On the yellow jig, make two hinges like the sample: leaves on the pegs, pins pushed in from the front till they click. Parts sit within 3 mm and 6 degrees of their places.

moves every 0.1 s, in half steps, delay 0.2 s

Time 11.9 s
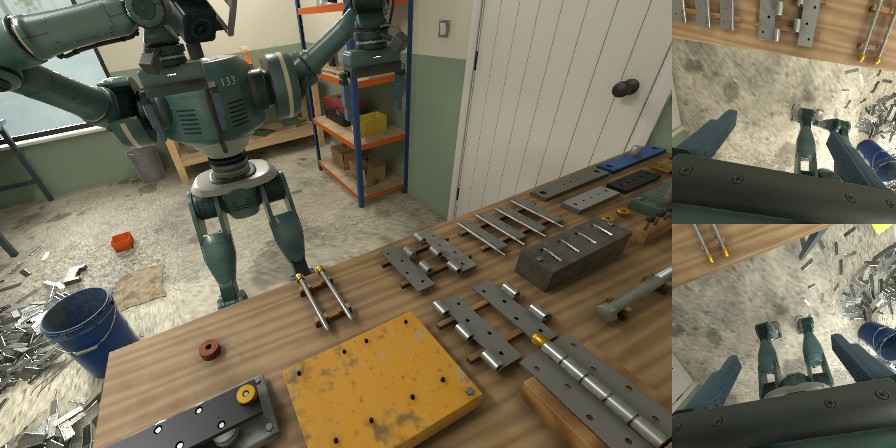C535 R422548417500600500406500466110e349504405 L517552434501600499406500466110e524502509

hold
B504500501
B513502502
B526504505
B539506507
B549507509
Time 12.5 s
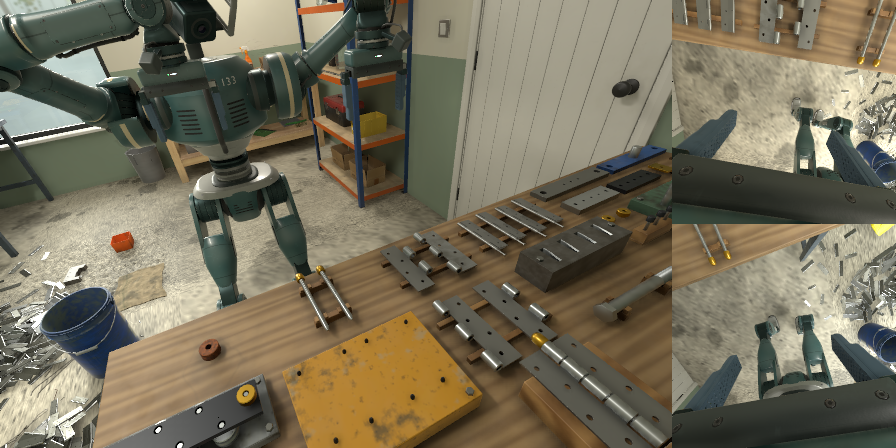C535 R423548414500600500406500466110e350504403 L518552431501600499406501466110e525502508

B557508510
B561508511
B562509511
B560509511
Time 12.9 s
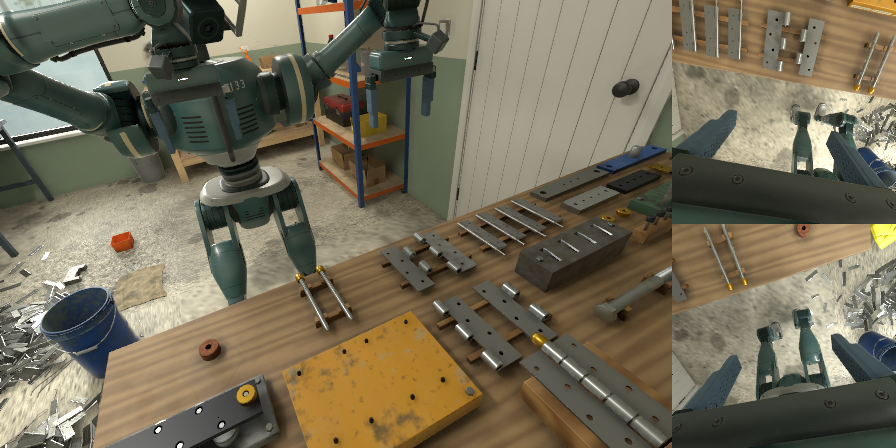C535 R437548395500600500407500463110e362504384 L531552415501600499407500463110e535502493

B556508510
B549507509
B540506507
B529504505
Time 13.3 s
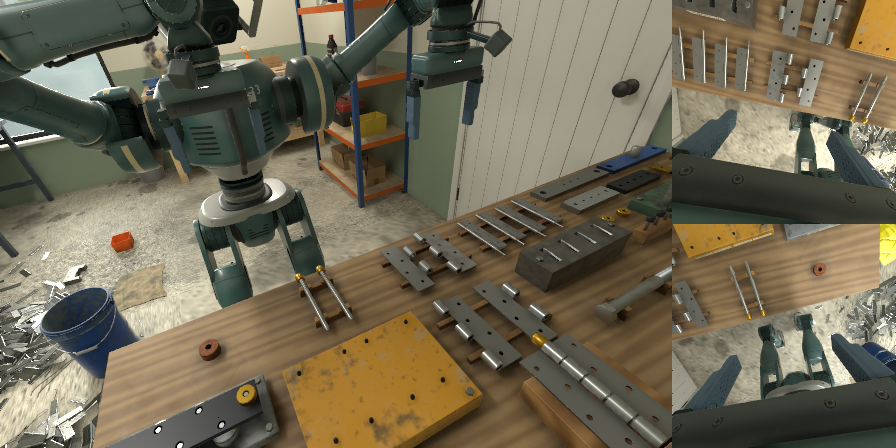C535 R454548371499600501408500460110e382504354 L548553394500600500408500460110e550502470

B516502503
hold
hold
hold
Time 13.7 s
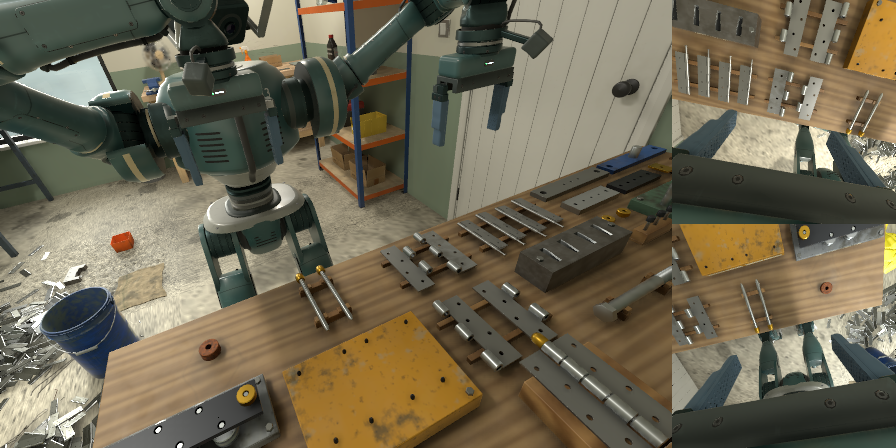C535 R460548363499600501409500459110e387504347 L553553388500600500409500459110e554502464

hold
hold
hold
hold
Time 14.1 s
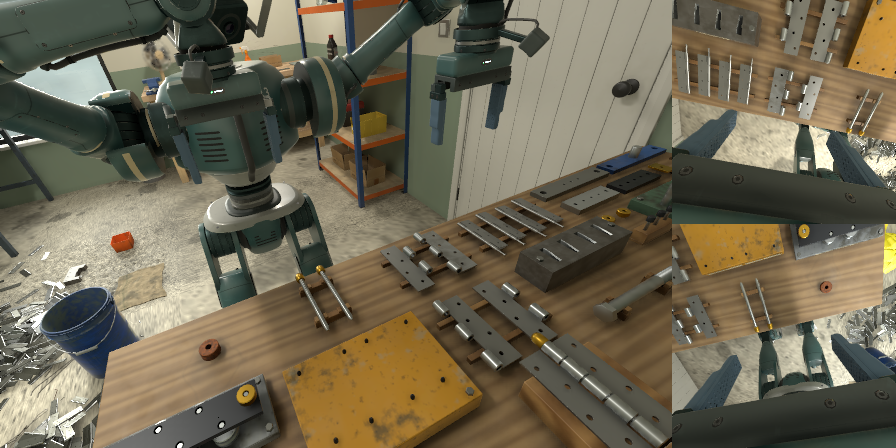C535 R459548364500600500409500459110e387504347 L552552388501600500409500459110e554502465

hold
L504502504500498500500
L510502510500496500500
L518504519499492499500
L525506526499488499500e501506527
L531510534500486497500e499508534
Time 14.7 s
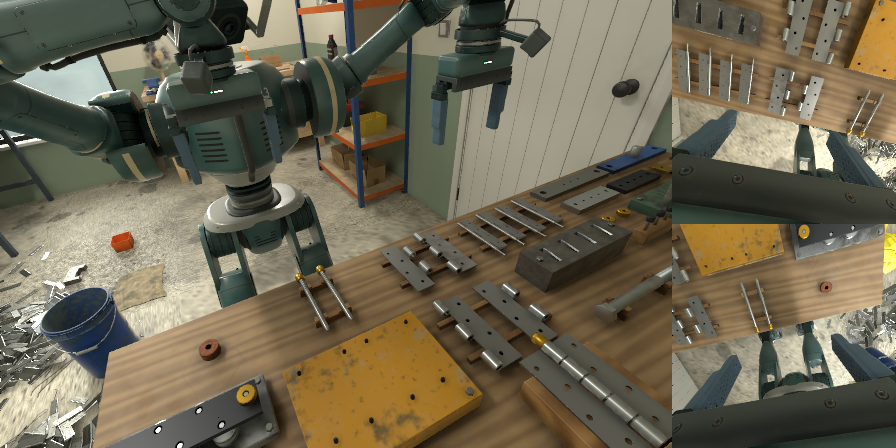C535 R459548364500600500409500459110e387504347 L553553389501600500409500458110e554503465

L534514539499484499500e502514540
L535520546500482500500e504522545
L535528552500480500500e506530547
L532536552500480503500e506536547
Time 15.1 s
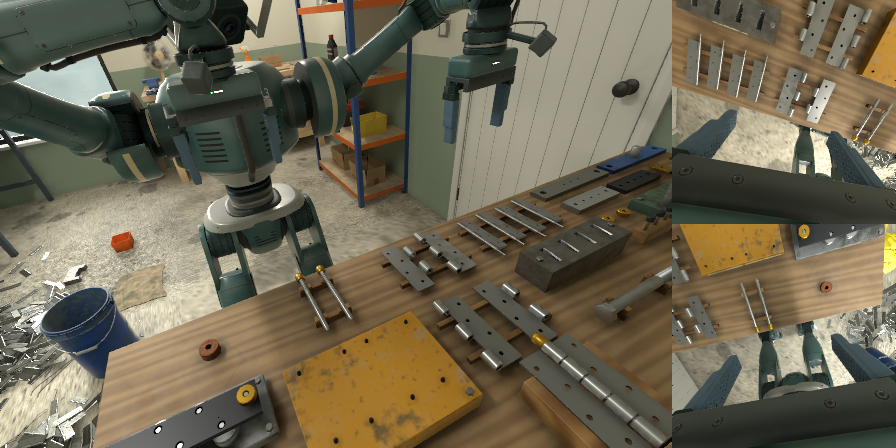C535 R459548364500600500409500459110e387505347 L560555396502600499414501449110e555505473

L527542549500480506500e507542546
L520548547500482506500e507548546
L511556541500484506500e509556541
L500562533500488508500e510562531
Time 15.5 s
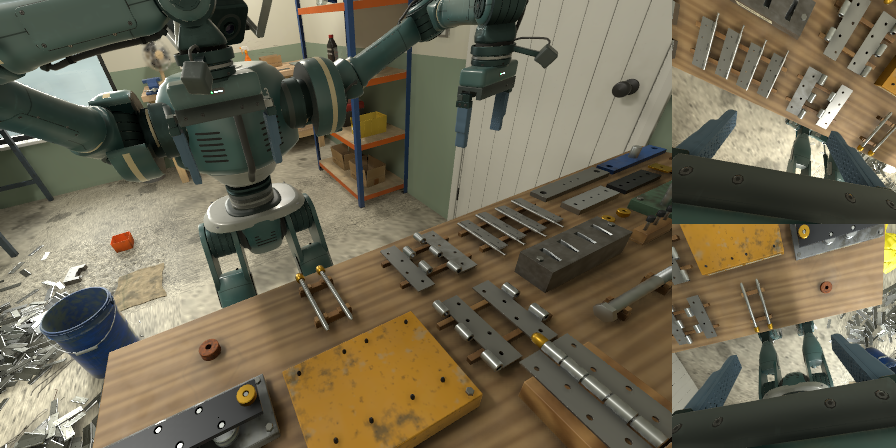C535 R459548364500600500409500459110e387505347 L567562408500600498423499436110e556513483

L491568522501490510500e512566522
L481568512501494510500e512568513
L470568500501498510500e514572503
L461566487501504507500e516570491
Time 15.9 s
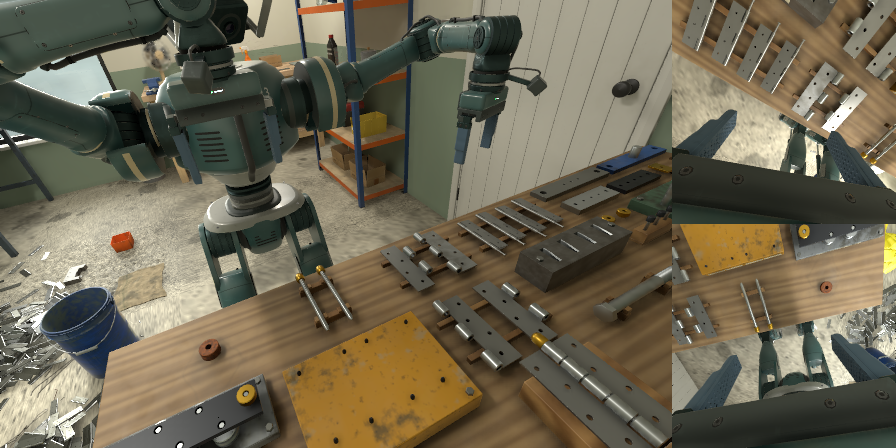C535 R459548364500600500409500459110e387504347 L568577416493600497431493428110e559530491

L454560477501508507500e518562481
L450552470500510506500
Re500500500 L447546464500512503500e515554464
L445538461500516500500e517546454
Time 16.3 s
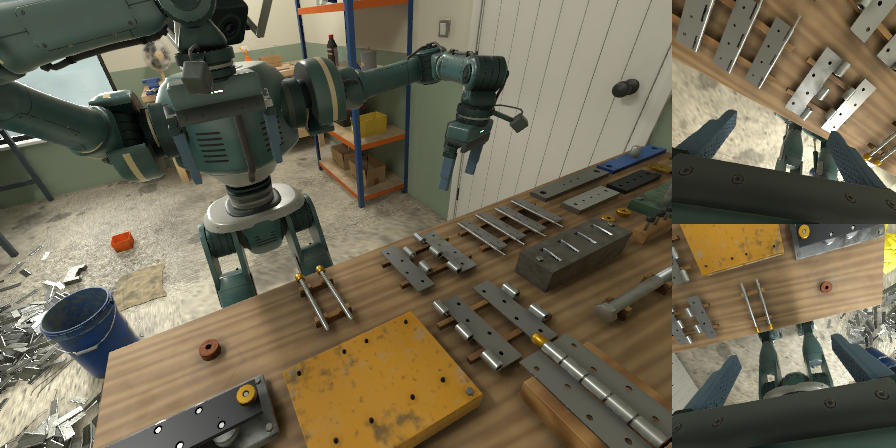C535 R459548364500600500409500459110e387504347 L560589413487599498430490430110e562541489

L442530459500518497500e516536450
L443524460500518494500e513528444
L450518464499518493500e510522449
L454512469499518493500e509512451
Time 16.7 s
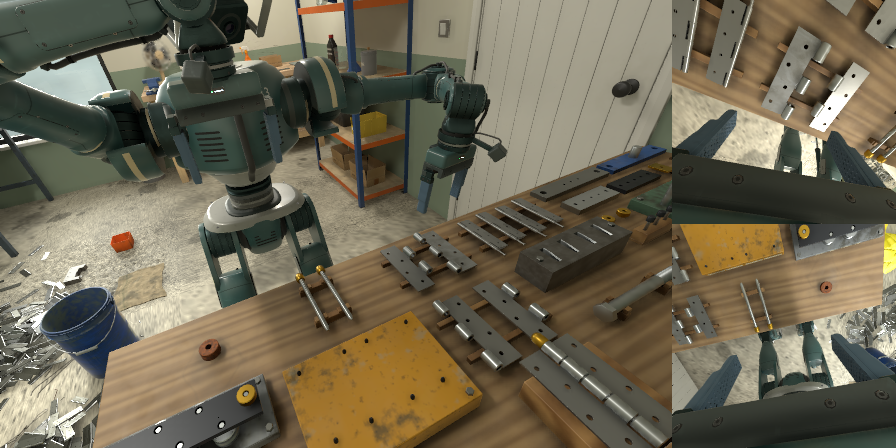C535 R459548364500600500409500459110e387504347 L549598406486599500423489437110e565551479

L458510473497518491500e506506453
L464506476499516490500e506500456
L471504481499514490500e504496461
L476500484499512493500e502496468
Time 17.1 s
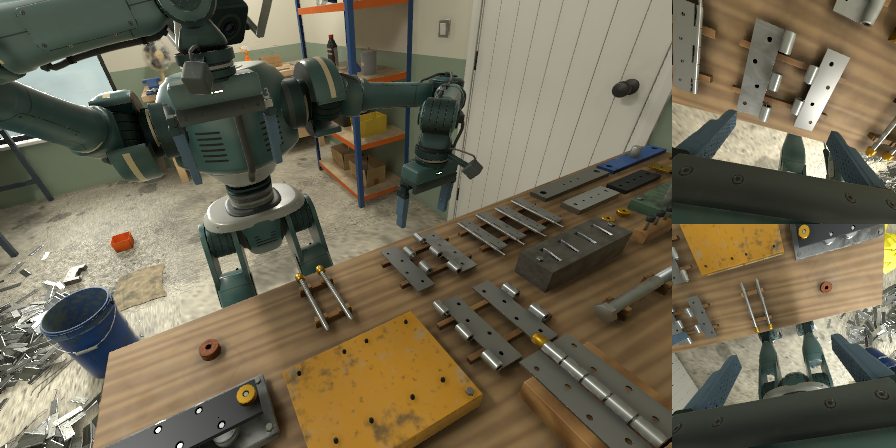C535 R459548364499600500409500459110e387504347 L538601399492600500415493448110e567554468

L482500487499508493500e502492473
L486500491499506496500
L492500494500506497500
hold
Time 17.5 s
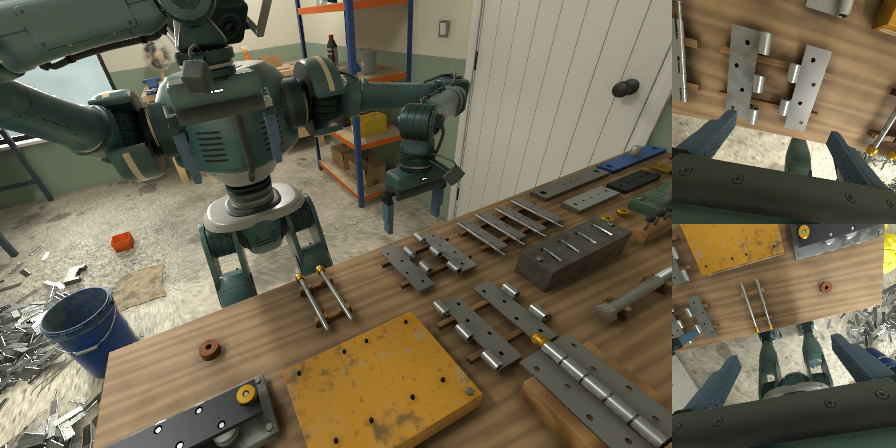C535 R459548364499600500409500459110e387505347 L533602395499600500410499456110e567553460

hold
L500500500
hold
hold
L500512500499500499460
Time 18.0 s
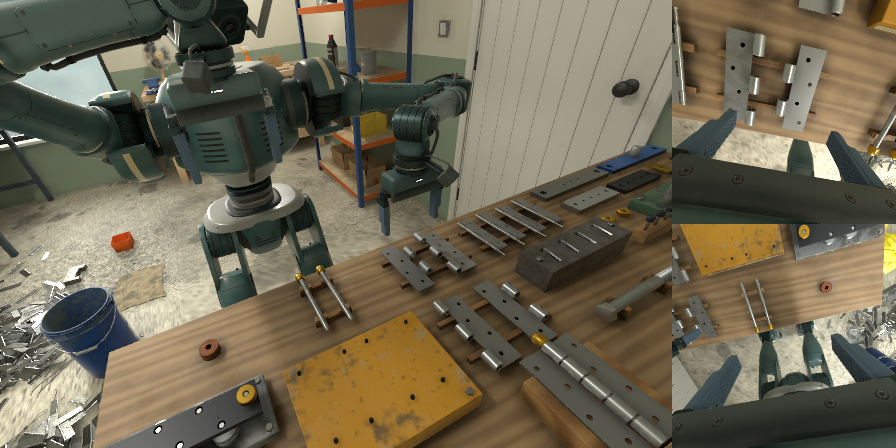C535 R459548364500600500409500459110e387505347 L532602394500600500409500458110e567553459

L500524500499500499460
L499542501500500500460
L499554501499500501460
L499548499499500501460
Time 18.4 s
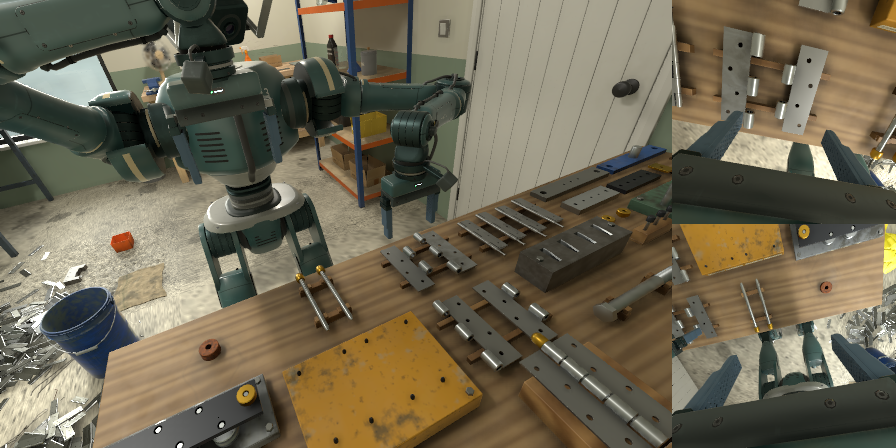C535 R459548364500600500409500459110e387505347 L532605394501600500409500458092e567554459

L500532500500500500460
L500514500500500500462
L500504500
hold
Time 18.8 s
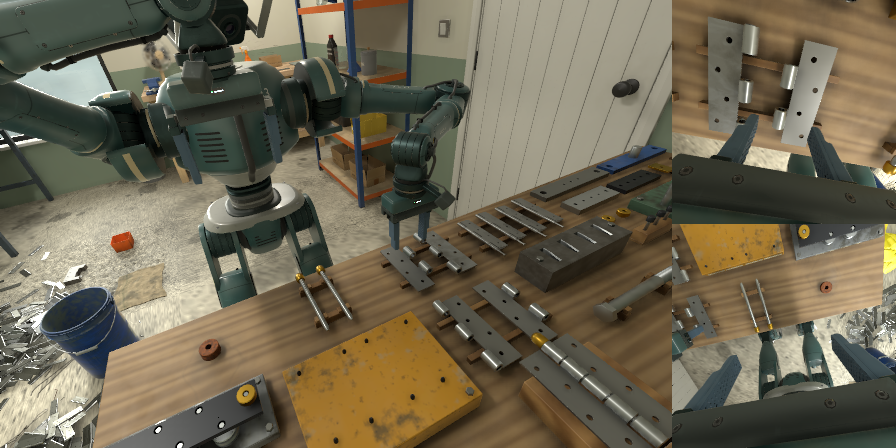C535 R459548364500600500409500459110e387505347 L532614394500600500409500458056e567557460

hold
L503508506500498500500
L504518510500496497500
L504532510
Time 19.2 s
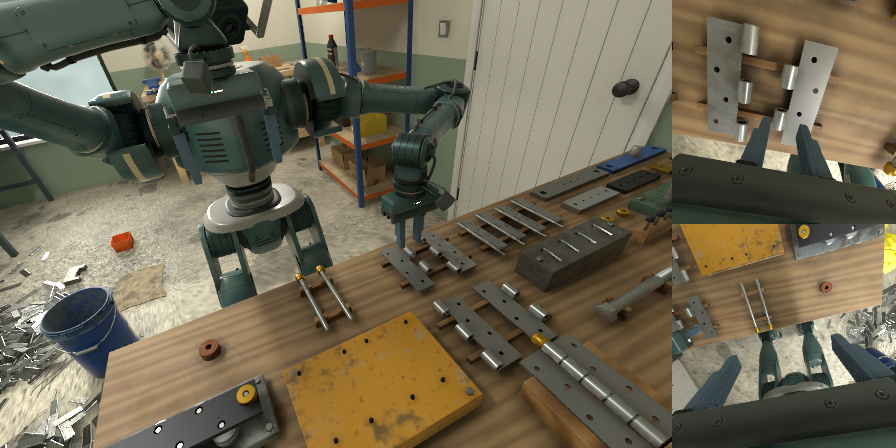C535 R459548364500600500409500459110e387505347 L532614394500600500409500458032e567557460

L501542504500498500500
L501538501
L500524500
L500510500
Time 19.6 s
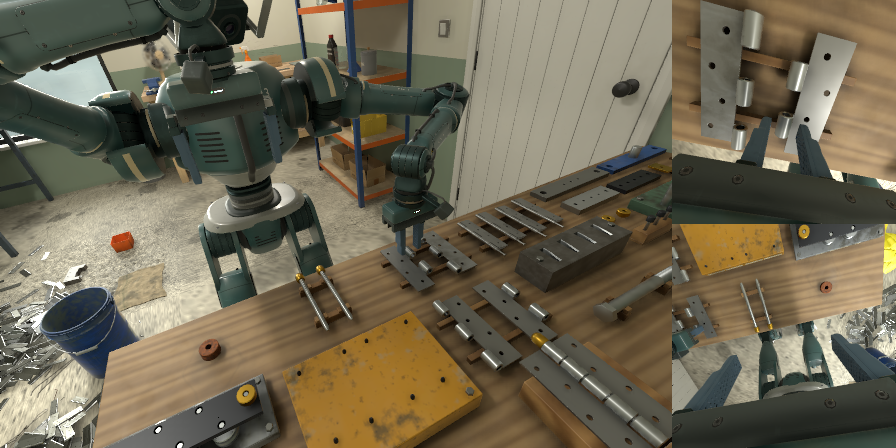C535 R459548364500600500409500459110e387505347 L533622396501600500410501456032e567559461

L499504499
hold
L500502500500500500468
hold
hold
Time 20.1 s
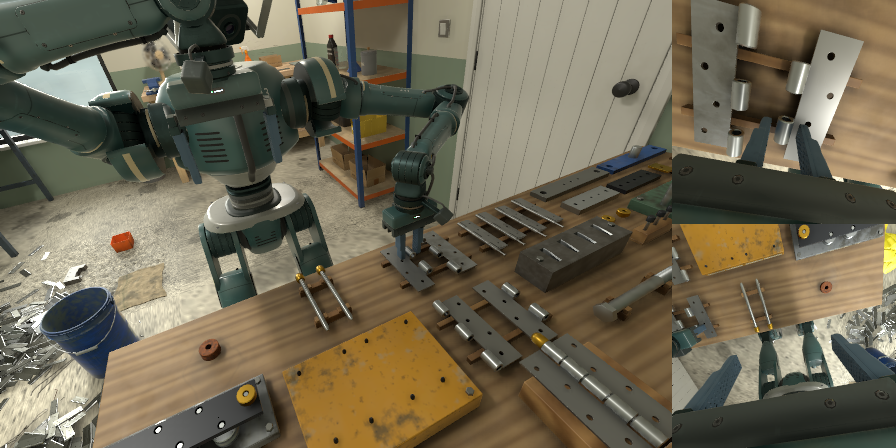C535 R459548364500600500409500459110e387505347 L533624396501600500410501456031e566560461

hold
hold
hold
L500494500
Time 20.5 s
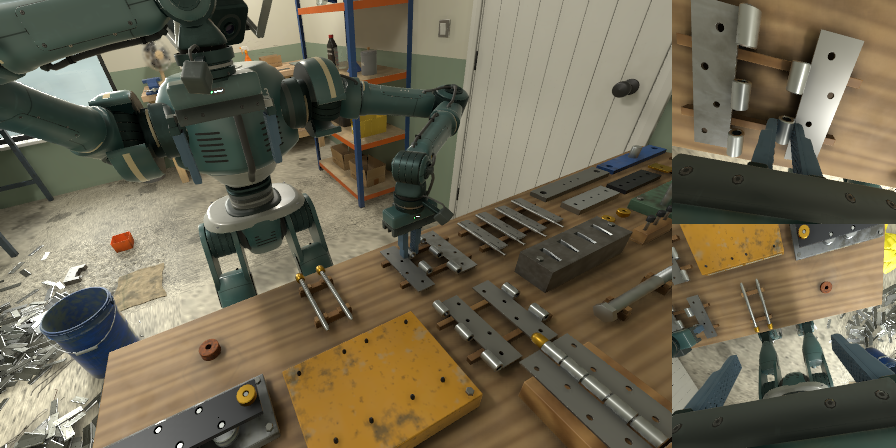C535 R459548364500600500409500459110e387505347 L533624396501600500410501456018e567560461

L500480500
L500458497
L499436496e504472499
L492436486e503478483
L481452468
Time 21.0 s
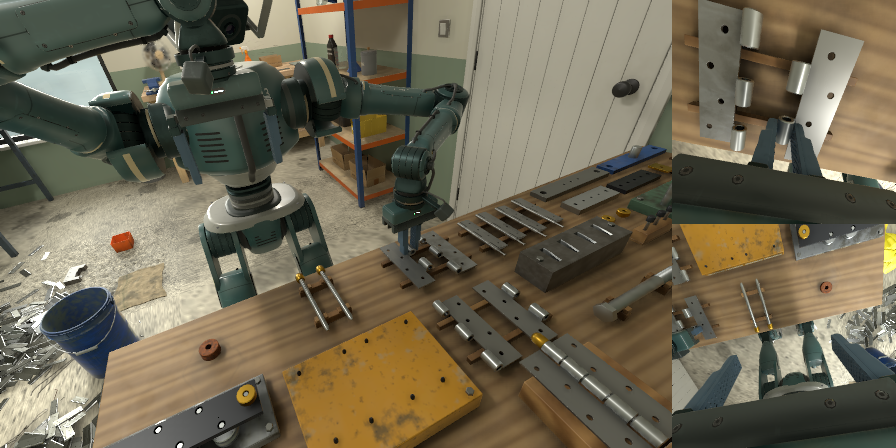C535 R459548364500600500409500459110e387505347 L533620396501600500410501456018e567558461

L468474448
L456488426
L448496415
L443498410
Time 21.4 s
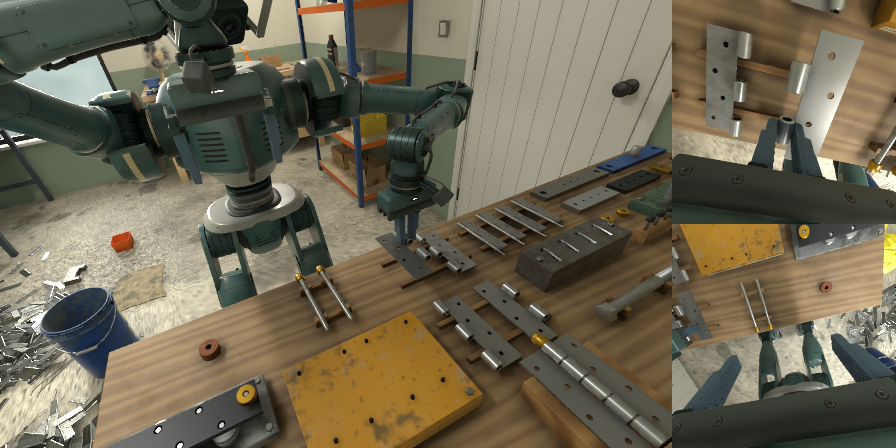C535 R459548364499600500409500459110e387505347 L529610390501600500410501456018e567557453

L443498410497502500500
L445498409
L445498409
L445498412
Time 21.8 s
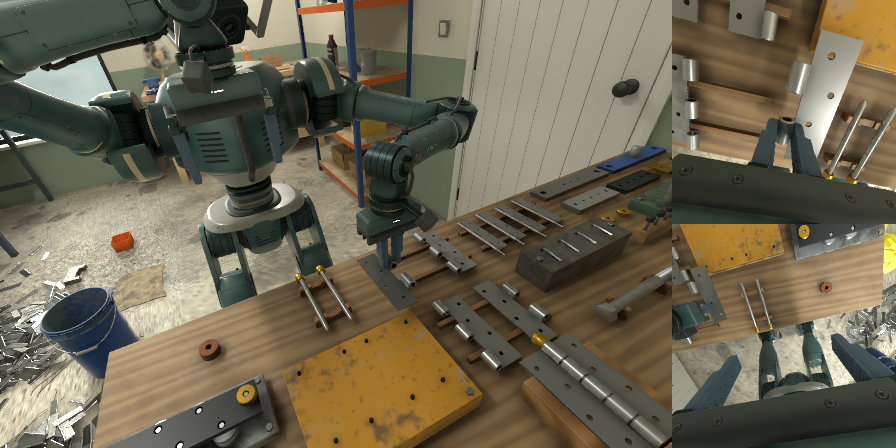C535 R459548364499600500409500459110e387505347 L515609368501600500410501457018e558561424

L445498412e442494418
L445498409e436492423
L443498408497502500500e427488423
L445498409
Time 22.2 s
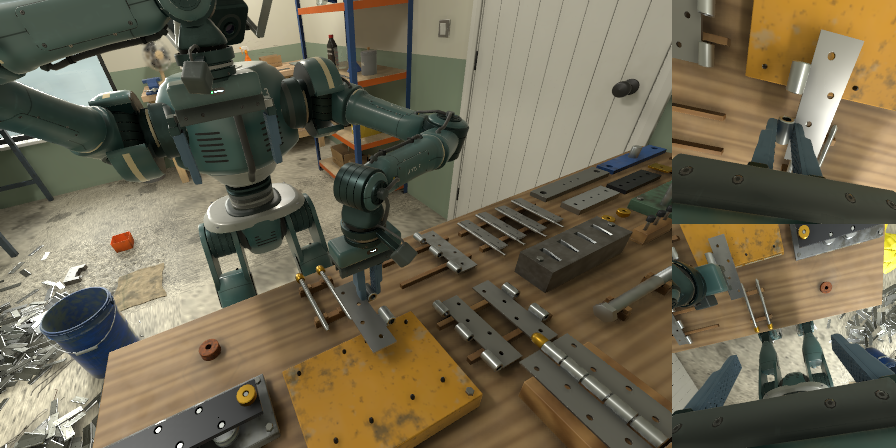C535 R459548364499600500409500459110e387504347 L504609349501600500410501457018e544561406

L446500413
L450500418
L461506435
L477512458
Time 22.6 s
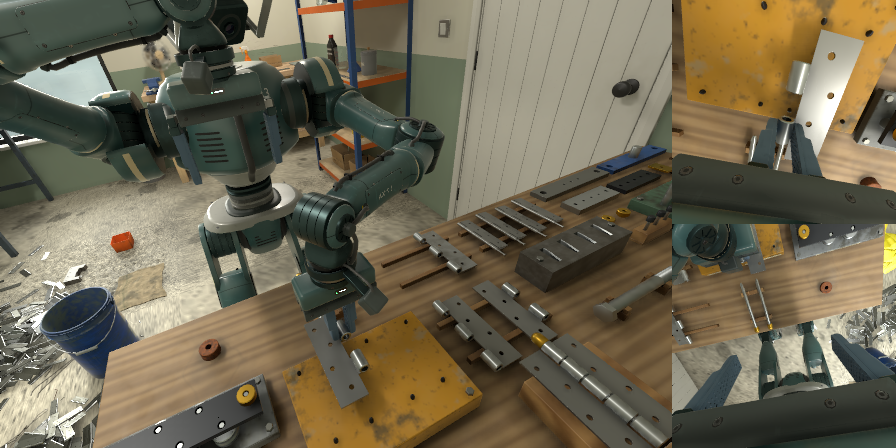C535 R459548364499600500409500459110e387505347 L493609332501600500410501457018e531559395

L491512478
hold
hold
hold
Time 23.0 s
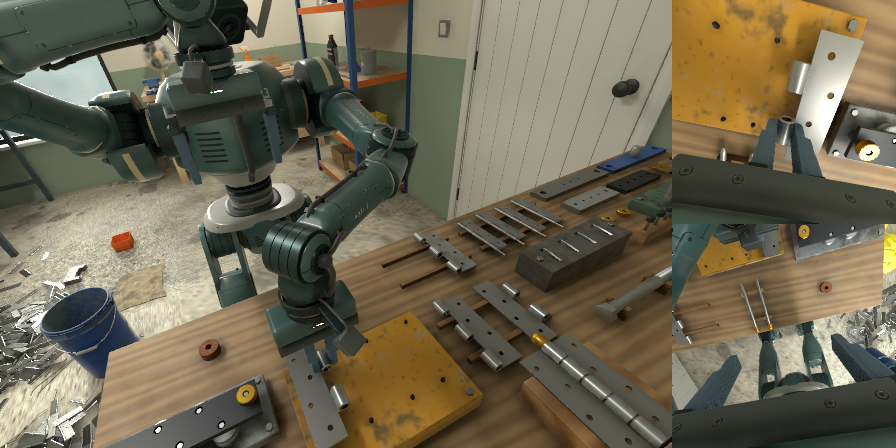C535 R459548364500600500409500459110e387505347 L487612322501600500409501457018e519558388

L503504497
L506512495500498503500
L504520496
L500524500
